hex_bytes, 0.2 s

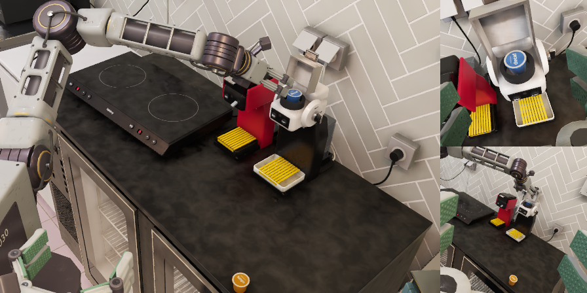R -148 511 406, 29 7 96, 96 -2 -29, 112. L 172 628 1095, 62 57 54, 66 -1 -75, 108. Camera 1961, 3 62 78, 100 -6 0

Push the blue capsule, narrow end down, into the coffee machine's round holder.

7FF8037FD8008008000027B180375280B8037FB00F
